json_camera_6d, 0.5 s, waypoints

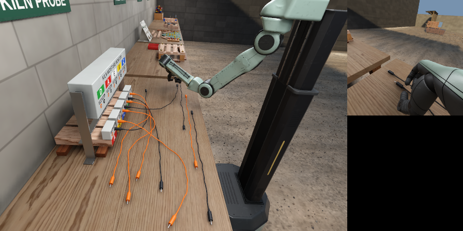R 4 -273 1489, -23 50 84, 95 -7 30, 10, tips 22 36 128, 23 77 131, 8 52 90, -13 49 80. Base. Camera 622, 6 -84 -53
{"arm": {"position": [0.004, -0.273, 1.489], "rotation": [-0.211, -0.865, 0.456, 0.950, -0.071, 0.305], "gripper": 0.010, "thumb": [0.022, 0.036, 0.128], "index": [0.023, 0.077, 0.131], "middle": [0.008, 0.052, 0.090], "ring": [-0.013, 0.049, 0.080]}, "base": [0.000, 0.000, 0.000]}

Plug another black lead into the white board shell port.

{"arm": {"position": [0.058, -0.297, 1.580], "rotation": [0.014, -0.877, 0.480, 0.998, 0.044, 0.051], "gripper": 0.010, "thumb": [0.022, 0.036, 0.128], "index": [0.023, 0.076, 0.130], "middle": [0.007, 0.052, 0.090], "ring": [-0.013, 0.048, 0.079]}, "base": [0.000, 0.000, 0.000]}
